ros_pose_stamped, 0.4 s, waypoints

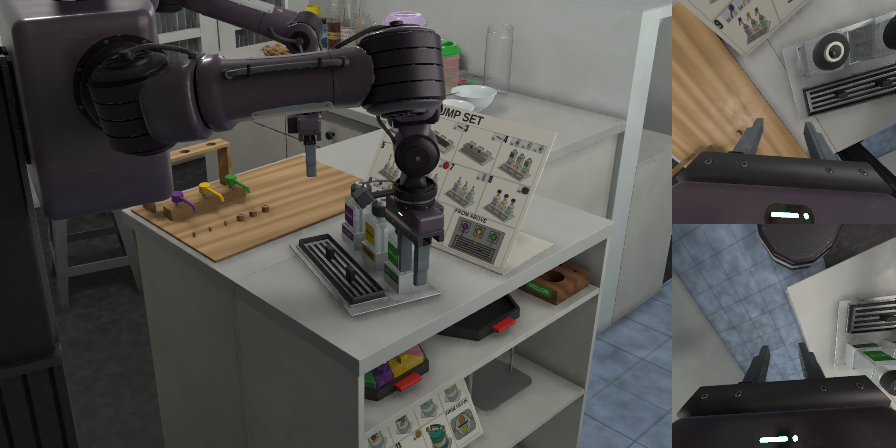R 490 -155 160, 0 0 -100, 4 100 0, 40. L 528 331 169, 1 -1 -100, -39 -92 0, 58. Base. Camera -101 -1121 783, 38 82 -43, 90 -43 -1
right_pose: {position: {x: 0.4904, y: -0.1554, z: 0.1597}, orientation: {x: 0.020, y: 1.000, z: -0.001, w: 0.001}}
right_gripper: {position: 0.0404}
left_pose: {position: {x: 0.5277, y: 0.3312, z: 0.1686}, orientation: {x: 0.980, y: -0.199, z: 0.007, w: 0.003}}
left_gripper: {position: 0.0579}
base: {forward: 0.0000, left: 0.0000, turn_left: 0.000}

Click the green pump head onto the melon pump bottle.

right_pose: {position: {x: 0.4905, y: -0.1552, z: 0.1596}, orientation: {x: 0.020, y: 1.000, z: 0.000, w: 0.000}}
left_pose: {position: {x: 0.4922, y: 0.4258, z: 0.1531}, orientation: {x: 0.978, y: 0.208, z: 0.010, w: -0.004}}
